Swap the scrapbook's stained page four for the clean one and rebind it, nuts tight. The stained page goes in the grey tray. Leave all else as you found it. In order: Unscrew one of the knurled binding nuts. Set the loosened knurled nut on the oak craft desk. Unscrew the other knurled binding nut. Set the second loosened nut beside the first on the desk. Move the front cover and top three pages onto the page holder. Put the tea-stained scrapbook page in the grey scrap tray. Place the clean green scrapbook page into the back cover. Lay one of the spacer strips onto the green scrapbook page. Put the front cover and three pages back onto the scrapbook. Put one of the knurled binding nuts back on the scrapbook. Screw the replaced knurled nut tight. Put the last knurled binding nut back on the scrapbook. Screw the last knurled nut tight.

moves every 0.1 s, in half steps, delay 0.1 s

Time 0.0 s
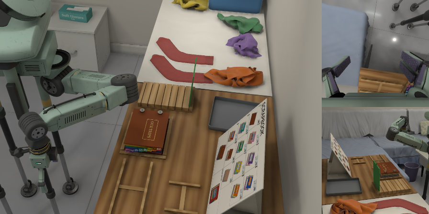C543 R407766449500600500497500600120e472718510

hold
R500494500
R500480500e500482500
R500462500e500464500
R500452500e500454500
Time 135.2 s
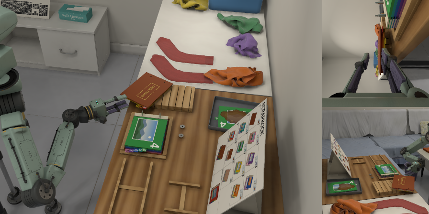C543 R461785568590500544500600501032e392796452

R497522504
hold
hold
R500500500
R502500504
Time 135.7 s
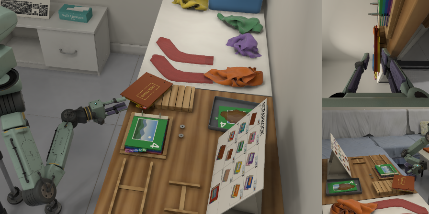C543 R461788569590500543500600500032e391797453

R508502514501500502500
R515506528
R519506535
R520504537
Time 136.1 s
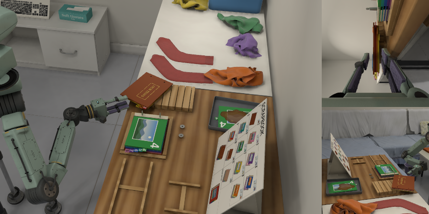C543 R464789574590500543500600501032e394801459

R522502536
R523502535
R521500532
R520500528498500501468e505518534
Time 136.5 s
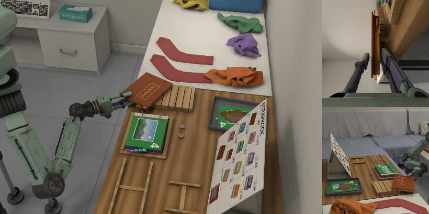C543 R469789581590500543500600501032e397805467

R509500518e501514522
R504500507500500500500e500506509
hold
hold
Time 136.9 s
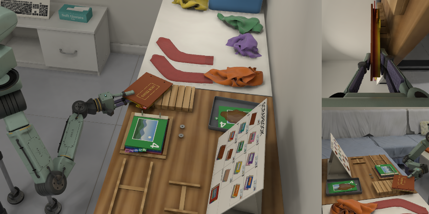C543 R470789583591501543499600500018e397807470

hold
hold
hold
hold
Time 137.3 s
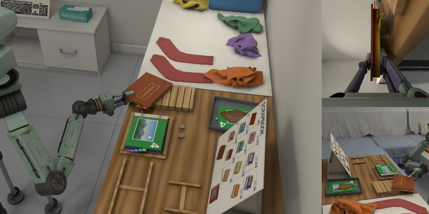C543 R470789583590501543499600500018e397807470

hold
hold
hold
R501484497
R502466492
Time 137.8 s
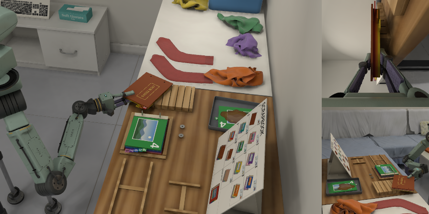C543 R470789583590501543499600500018e397806470

R507446483502496499500
R513440468501492497500
R521446446503488496500
R528460421503486496500
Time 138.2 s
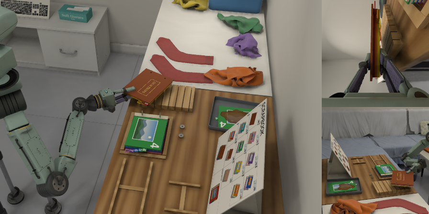C543 R473778576588502548498600500018e400799461

R533478405503482496500
R534490398503480496500
R533496392504480498500
R528498392502480499500
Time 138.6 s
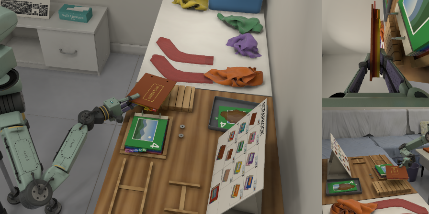C543 R479775556579500561499600501018e389781438

R523498390502482499500
R515500392504484498500
R504502398504486498500
R496504400503488496500
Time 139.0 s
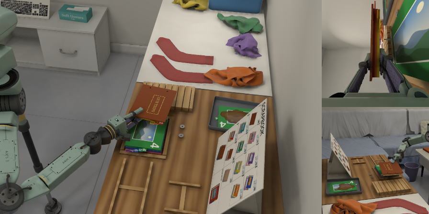C543 R482775532570500572499600502018e372771428

R489506404504490498500
R485508408504492498500
R483508425504494498500
R485506442504494498500
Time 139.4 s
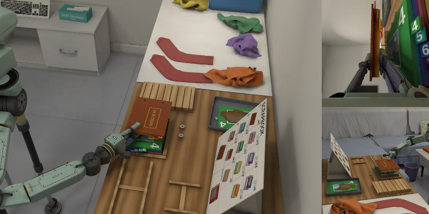C543 R479777513565499576499600503018e358770428

R493502470
hold
hold
hold
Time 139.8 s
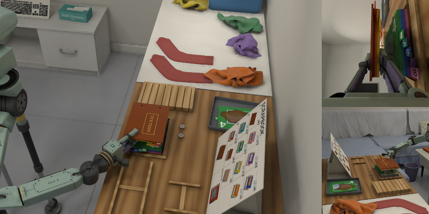C543 R478778509563498577499600503018e356770428

hold
R500498500
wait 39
R499494503495500498500
R499488503487500498500
R500484504485500497500
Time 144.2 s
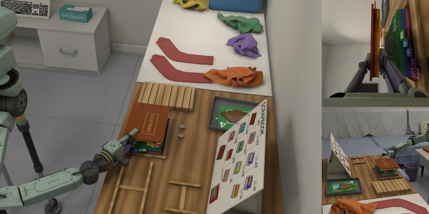C543 R478777510563501577499600500018e357766426

R500488504487500498500
R500500504
R500512500
R499518498502500499500
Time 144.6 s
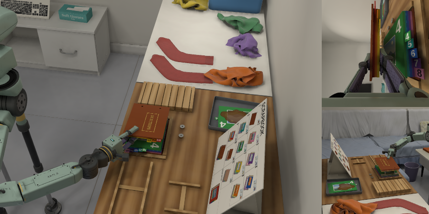C543 R478776510563507577500600491018e358762424

R500518500
R500516500
R500516500
R500516500497500499500
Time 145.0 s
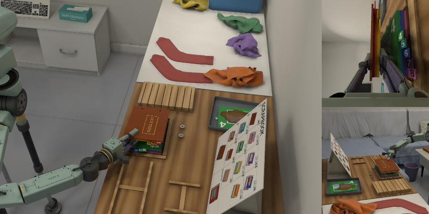C543 R478780510563506577500600493018e357766426

R501514502
R501506502489500501500
R502498504485500501500
hold
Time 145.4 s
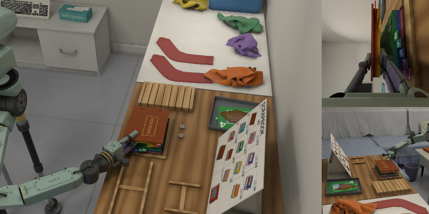C543 R478782510563508577499599490018e359762424

hold
hold
hold
hold
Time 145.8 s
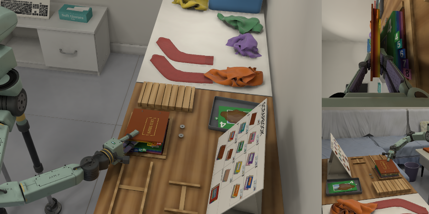C543 R478781510563511577499599486018e360760424

hold
hold
hold
hold
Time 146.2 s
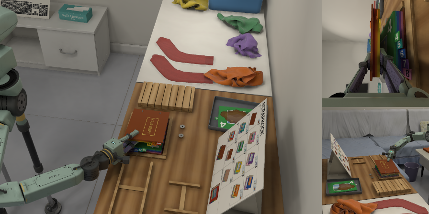C543 R478781510563511577499599486018e360760424

hold
hold
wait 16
R500498500500500500515
hold
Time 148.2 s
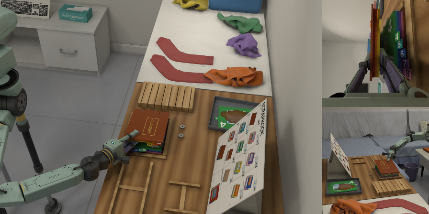C543 R478781510563511577499599486018e360760423

hold
hold
hold
R511498492
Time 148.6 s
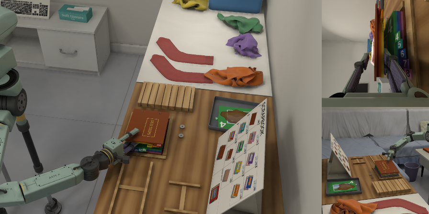C543 R478781510563511577499599486033e360760423

R530496479
R547494470
R555494463498502501500
R557494463
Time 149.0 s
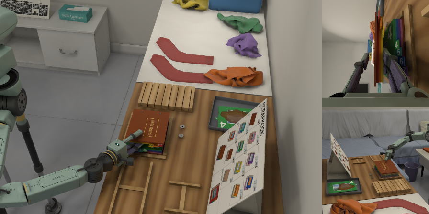C543 R485780506563511577499599486033e366759423

R554494462
R543494461498502501500
R525498462
R512508471497502506500
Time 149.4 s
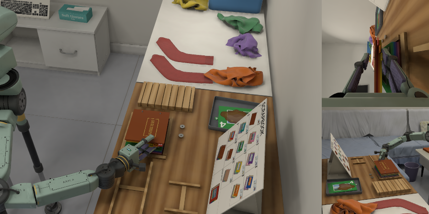C543 R495779498563513576497599485033e371757423

R504522486496502514500
R503530496493502517500
R502530499493502517500
R502522499495500512500
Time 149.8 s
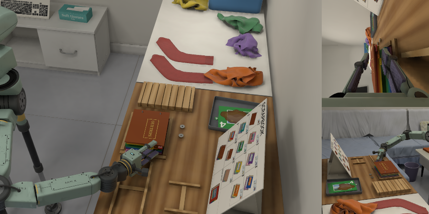C543 R496784495562521575488598482033e374751422

hold
hold
R496500497
R487496484
